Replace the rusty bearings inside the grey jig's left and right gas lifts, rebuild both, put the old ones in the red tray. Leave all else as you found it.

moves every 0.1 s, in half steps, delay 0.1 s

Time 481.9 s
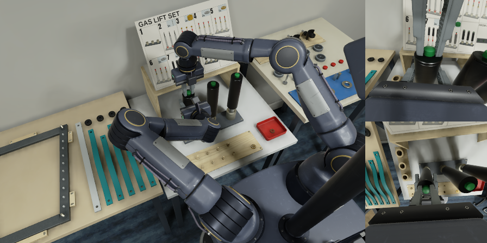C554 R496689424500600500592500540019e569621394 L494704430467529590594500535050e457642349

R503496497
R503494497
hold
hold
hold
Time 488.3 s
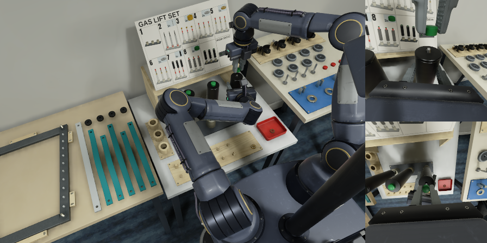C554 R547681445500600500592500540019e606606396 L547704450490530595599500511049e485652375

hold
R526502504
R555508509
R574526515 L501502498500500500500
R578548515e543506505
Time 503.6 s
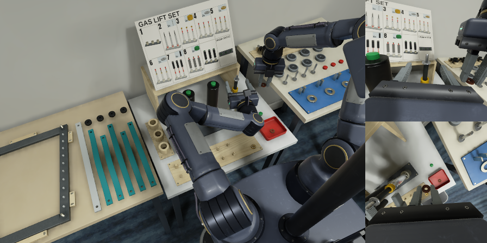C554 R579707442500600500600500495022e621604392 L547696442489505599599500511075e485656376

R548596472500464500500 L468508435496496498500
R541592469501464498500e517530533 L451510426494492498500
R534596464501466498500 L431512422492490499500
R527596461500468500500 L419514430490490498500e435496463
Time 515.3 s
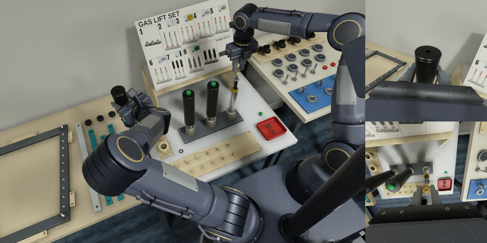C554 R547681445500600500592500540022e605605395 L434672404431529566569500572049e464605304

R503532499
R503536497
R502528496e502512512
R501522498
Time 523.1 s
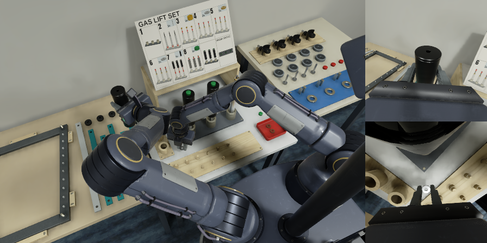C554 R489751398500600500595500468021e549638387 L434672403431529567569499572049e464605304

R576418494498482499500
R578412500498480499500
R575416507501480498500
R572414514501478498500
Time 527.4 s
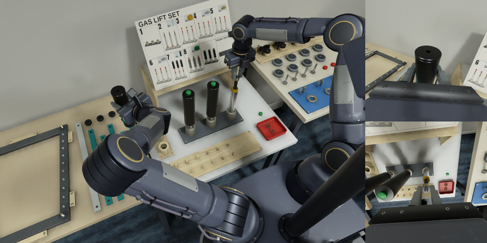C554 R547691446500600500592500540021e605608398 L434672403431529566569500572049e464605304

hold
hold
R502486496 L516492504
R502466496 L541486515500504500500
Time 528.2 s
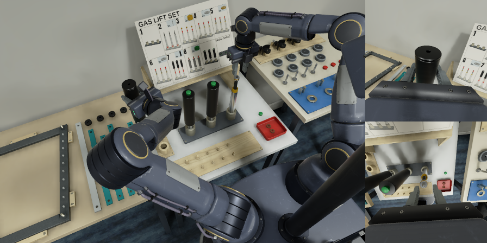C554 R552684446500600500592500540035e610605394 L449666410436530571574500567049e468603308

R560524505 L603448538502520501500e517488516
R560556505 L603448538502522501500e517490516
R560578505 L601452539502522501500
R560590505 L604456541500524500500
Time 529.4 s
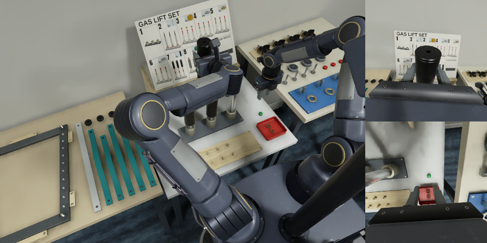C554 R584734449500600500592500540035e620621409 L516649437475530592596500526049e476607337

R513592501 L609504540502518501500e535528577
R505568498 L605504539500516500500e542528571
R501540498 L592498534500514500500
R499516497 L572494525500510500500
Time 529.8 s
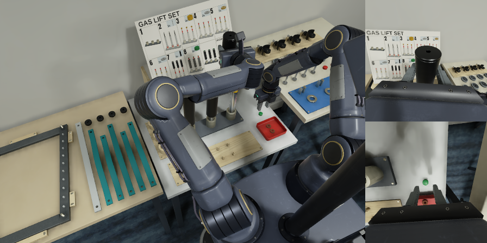C554 R586752450500600500592500540035e617631415 L539650447487530595599500514049e485612352

L542492513
L516494502
L501496498
hold
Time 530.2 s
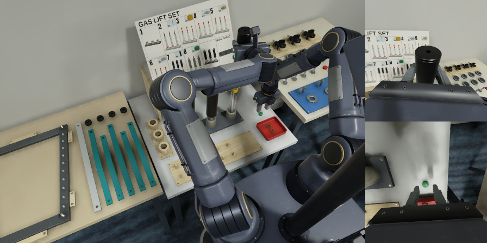C554 R586753450500600500592500540035e617631415 L548650450489530595599501511049e489613355

hold
hold
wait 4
R499498497 L496496494
R497498497
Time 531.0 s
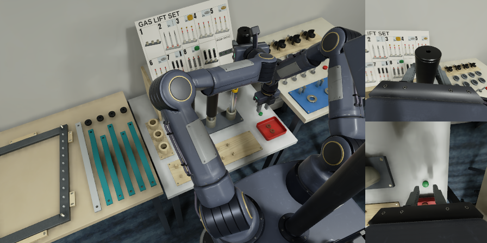C554 R586753450500600500592500540035e617631415 L547650450489530595599500511049e488613355

hold
L499496497
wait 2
R499512497
R499526497
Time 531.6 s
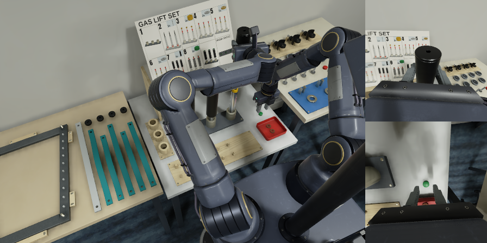C554 R586753450500600500592500540035e617632415 L547650450489530595599500511049e488613354

R499528497
R498522499
R498518499
R499518497
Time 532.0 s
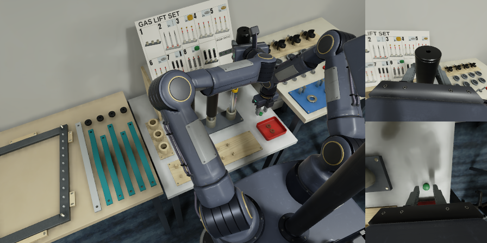C554 R586759450500600500592500540035e615636417 L547650450489530595599500511049e488613354

R501510498
hold
hold
R499498497500500500465
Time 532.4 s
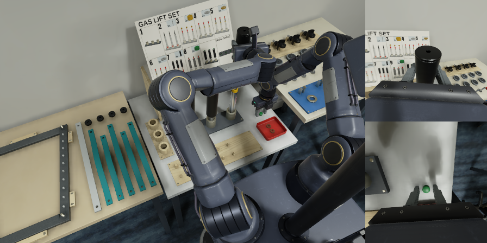C554 R586761449500600500592500540035e615637418 L547650450489530595599500511049e488613354

hold
hold
hold
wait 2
L499498497
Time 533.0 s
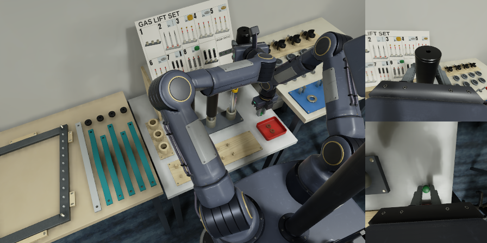C554 R586761449500600500592500540019e615637418 L547650450489530595599500511049e488613354

L499512497
L500530500
L501542498e495524522
L502548496
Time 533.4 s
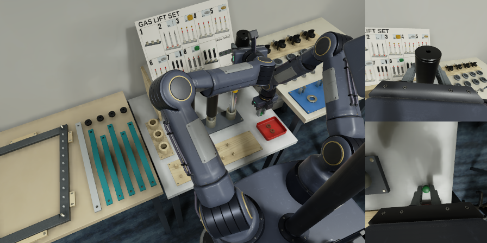C554 R586761449500600500592500540019e615637418 L547656450489530595599501511049e488615357

L499556497
L499564497
L500570496
L500574496e498544532
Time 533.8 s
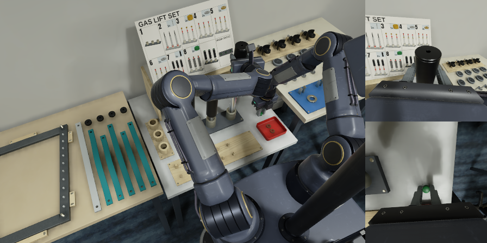C554 R586761449500600500592500540019e615637418 L547669450489530595599500511049e488621362

L500576496
L497578497
L499578497
R499496497 L499578497e502554531
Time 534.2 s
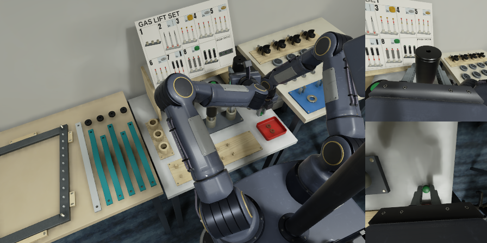C554 R586761449500600500592500540019e615637418 L547686450489530595599500511049e489631369

R499476497 L499568497
R499450497 L499556497
R494422500 L500540496
R488404502 L500528496
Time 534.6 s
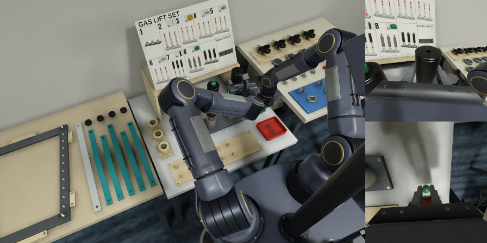C554 R585752450500600500592500540019e616630415 L547700450489530595599500511049e490640374

R482394501 L499522497
R478396500 L499520497
R476396501 L499514497
R472394499
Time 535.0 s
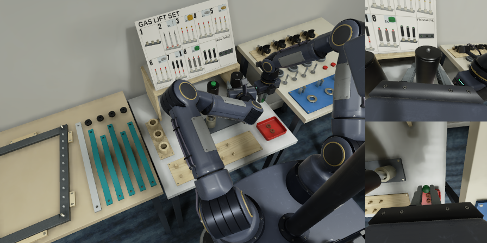C554 R581730450500600500592500540019e618617406 L547704450489529595599500511049e491643375

R470398499e504464469
R466398499e501468470
R464402498e495474474
R458400496
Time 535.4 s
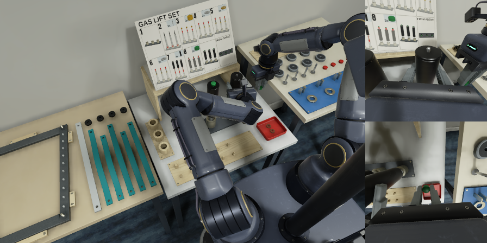C554 R574709450500600500592500540019e619609399 L547704450489530595599500511049e491643375

R453404494
R445408491
R438416487
R431424484
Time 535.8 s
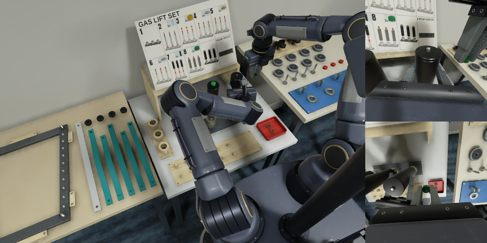C554 R563689449500600500592500540019e614605395 L547704450489530595599500511049e491643375

R426438480
R427450478
R446474484
R470498490
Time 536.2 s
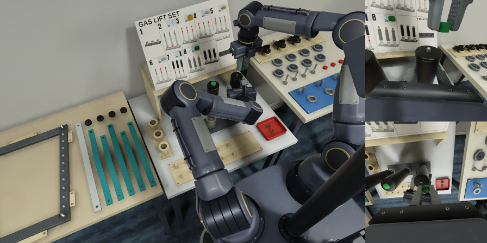C554 R549679445500600500592500539019e606605394 L547704450489530595599500511049e491643375

hold
hold
R501498498
hold
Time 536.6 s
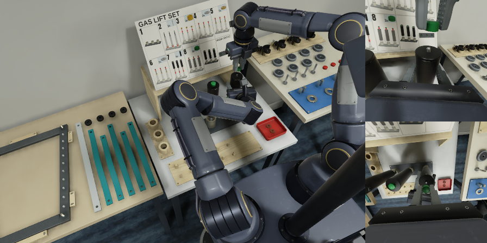C554 R547680445500600500592500540019e606605395 L547704450489530595599500511049e491643375

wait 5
R500514500
R501530503
R501534503
R500528500
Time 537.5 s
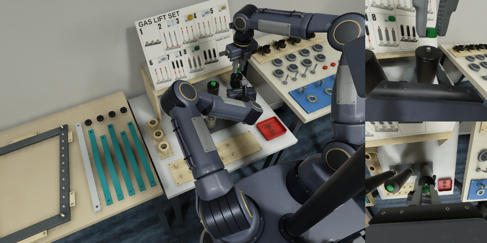C554 R547684446500600500592500539019e605607396 L547704450489530595599500511049e491643375

R499522497
R499518497
R499516497
R501516498
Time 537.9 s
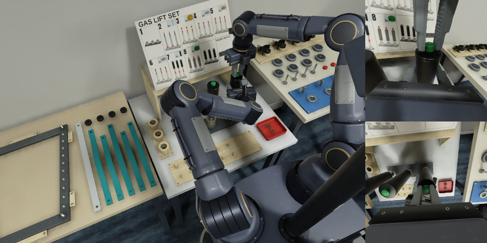C554 R547689446500600500592500540019e605607397 L547704450489530595599500511049e491643375

R501524498
R503528499
R503528499
hold
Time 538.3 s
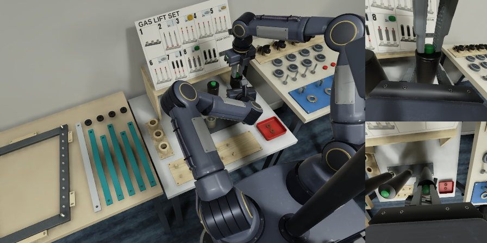C554 R547689446499600501592500540019e605608397 L547704450489529595599500511049e491643375

hold
R503524497
R503522497
R503516497
R503508497
R503502497
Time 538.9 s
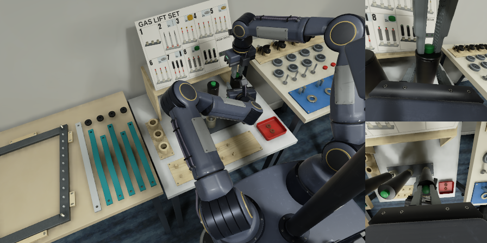C554 R547689446500600500592500539019e605608397 L547704450489530595599500511049e491643375

R502496496
R502494496
hold
hold
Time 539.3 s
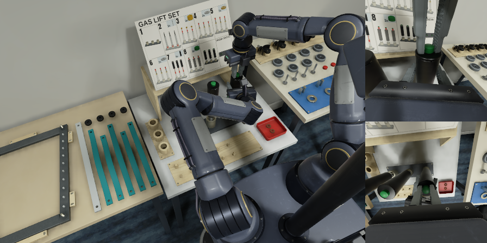C554 R547689446500600500592500540019e605608397 L547704450489530595599500511049e491643375

hold
hold
R501494498500500500531 L499500497500500500526
hold
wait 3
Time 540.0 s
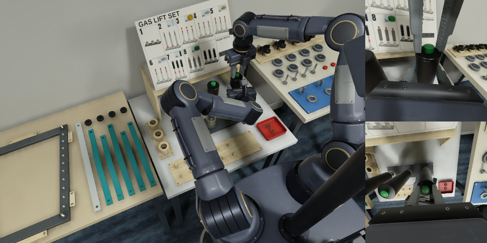C554 R547689446499600500592500539046e605607397 L547704450489529595599500511058e491643375

hold
hold
hold
R500486496 L502498484
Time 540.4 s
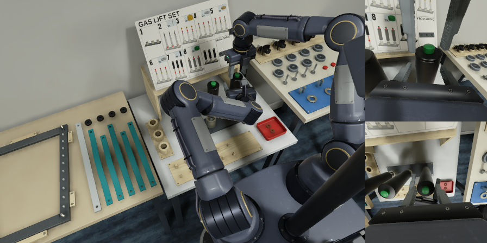C554 R547689446500600500592500540050e605607397 L547704450489530595599500511075e491643375

R500464496 L505498457e494500498
R512442492 L504498426e491498496
R531428482 L499498402e492494494
R554432473 L480498397e479490487
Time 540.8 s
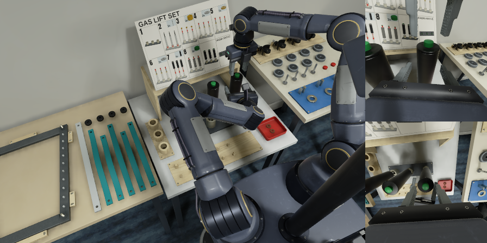C554 R549680445500600500592500539050e608604393 L547704439490530595599500511075e490642374

R572448462 L452500402e455488477
R581462460 L429500410
R581466460 L422500416
R574472463 L431500426
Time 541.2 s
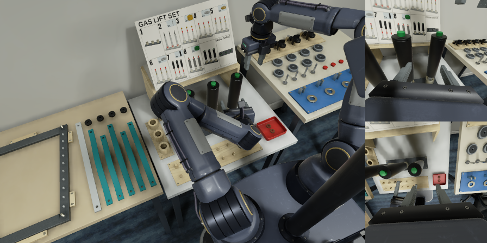C554 R564670438499600500592500540050e621596382 L537704419490530595599500511075e480639368

R555480471 L446498441e456494469
R535488482 L468498463
L485500485
hold
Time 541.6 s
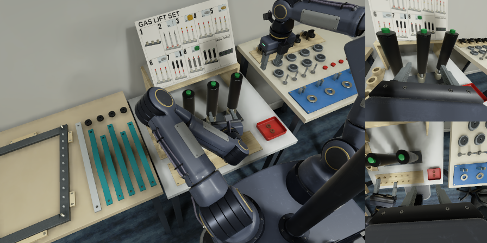C554 R575666433499600500592500540050e626594375 L527704409490530595599500511075e474638364

hold
hold
hold
hold
L503500499
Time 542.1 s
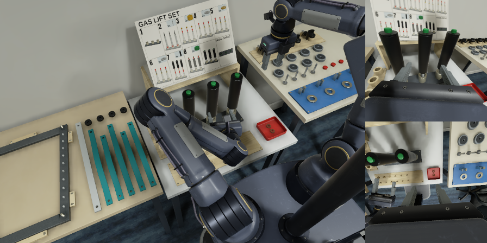C554 R574666433500600500592500539050e626594376 L527704409489530595599500511075e474638364

hold
hold
hold
hold
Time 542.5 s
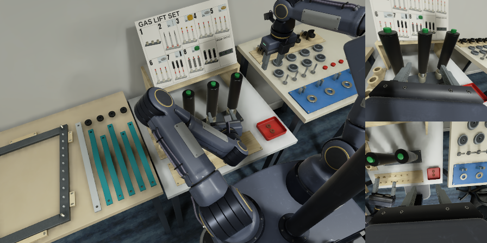C554 R574666433500600500592500539050e626594376 L527704409489530595599500511075e474638364

hold
hold
hold
hold
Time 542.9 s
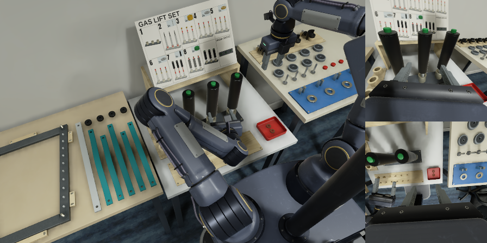C554 R574666433500600500592500539050e626594376 L527704409489530595599500511075e474638364

hold
hold
hold
hold
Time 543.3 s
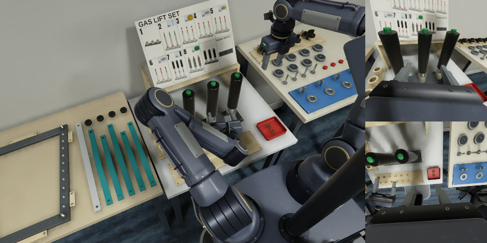C554 R574666433500600500592500539050e626594376 L527704409489530595599500511075e474638364

done
